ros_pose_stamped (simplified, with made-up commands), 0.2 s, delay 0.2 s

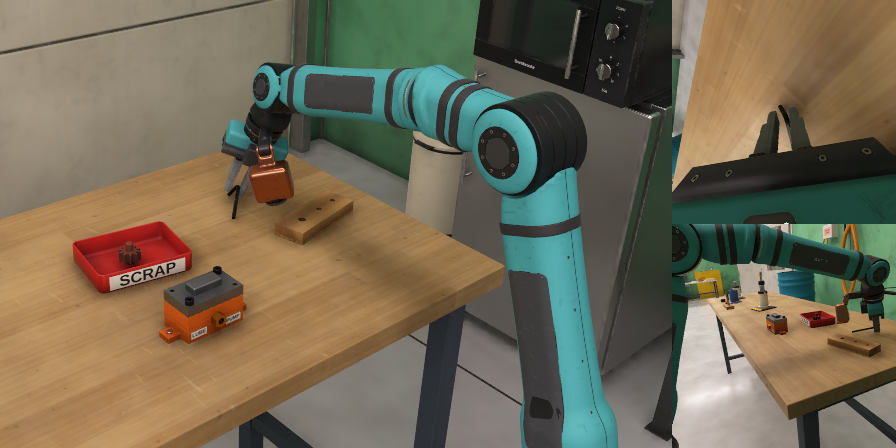R 809 -319 26, 38 4 -93, -81 -48 -35, 16. Camera 3 1091 850, 34 -81 -48, -90 -42 6
pose: {position: {x: 0.8086, y: -0.3187, z: 0.0263}, orientation: {x: -0.846, y: 0.498, z: -0.155, w: 0.113}}
gripper: {position: 0.0157}

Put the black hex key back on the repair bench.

pose: {position: {x: 0.7973, y: -0.3241, z: 0.0409}, orientation: {x: -0.855, y: 0.498, z: -0.118, w: 0.086}}
gripper: {position: 0.0403}
